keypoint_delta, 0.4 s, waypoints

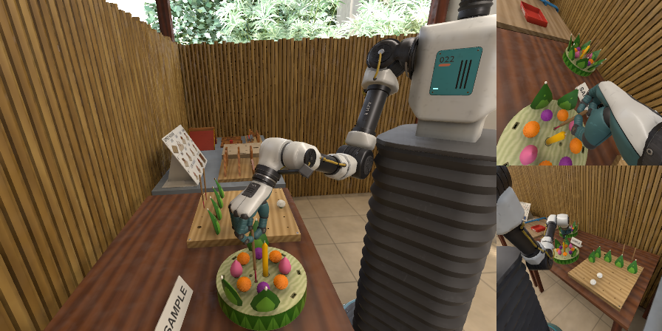R -7 356 475, -2 99 -12, -74 -10 -67, 0, tips 17 35 106, 19 53 108, 6 44 69, -10 41 61, -21 40 56. Base. Camera 493, -1 33 94, 100 4 0

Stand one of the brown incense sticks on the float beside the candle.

R505501495t501501500i500498499m500500500r500500500l500499500 B500500500
